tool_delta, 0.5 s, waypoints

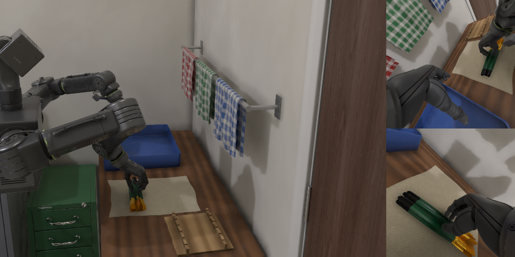R -188 747 1489, 1 100 0, 99 -1 14, 16, tips 13 25 105, 20 53 105, 5 54 105, -9 34 55, -19 34 47. L -246 599 1704, 0 100 0, -94 0 33, 81, tips 13 10 103, 18 -89 104, 3 -90 105, -11 -90 102, -24 -88 86. Base. Camera 781, 1 33 94, 100 -2 0

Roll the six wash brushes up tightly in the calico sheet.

R497499483500500499504t500498500i500502500m500502500r500500500l501499502
